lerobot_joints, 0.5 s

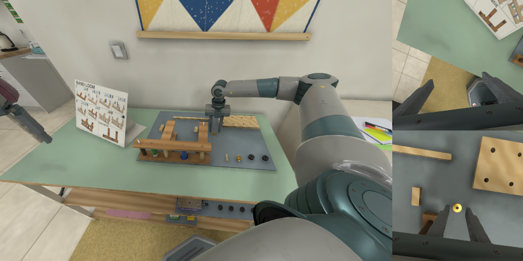R joints 93 61 -104 101 -91 79 -107, 581 -409 41, 0 0 -100, -54 -84 0, 42. L joints 108 48 -95 91 102 -98 43, 632 336 252, 0 0 -100, 0 -100 0, 128. Torso joints 649. Base. Head -28 43. Camera 126 -39 580, 64 -34 -69, -47 -88 0
{"right_j1.pos": 93.0, "right_j2.pos": 60.6, "right_j3.pos": -104.1, "right_j4.pos": 101.2, "right_j5.pos": -90.8, "right_j6.pos": 78.6, "right_j7.pos": -107.1, "right_grip.pos": 33, "left_j1.pos": 108.0, "left_j2.pos": 48.5, "left_j3.pos": -95.1, "left_j4.pos": 91.0, "left_j5.pos": 102.1, "left_j6.pos": -98.2, "left_j7.pos": 42.9, "left_grip.pos": 100, "t1.pos": 649.3, "forward.pos": 0.0, "left.pos": 0.0, "turn_left.pos": 0.0, "pan.pos": -28.0, "tilt.pos": 43.3}

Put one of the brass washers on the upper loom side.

{"right_j1.pos": 91.1, "right_j2.pos": 60.4, "right_j3.pos": -104.5, "right_j4.pos": 100.8, "right_j5.pos": -92.0, "right_j6.pos": 76.8, "right_j7.pos": -106.9, "right_grip.pos": 33, "left_j1.pos": 108.0, "left_j2.pos": 48.5, "left_j3.pos": -95.1, "left_j4.pos": 91.0, "left_j5.pos": 102.1, "left_j6.pos": -98.2, "left_j7.pos": 42.9, "left_grip.pos": 100, "t1.pos": 649.3, "forward.pos": 0.0, "left.pos": 0.0, "turn_left.pos": 0.0, "pan.pos": -27.9, "tilt.pos": 43.3}
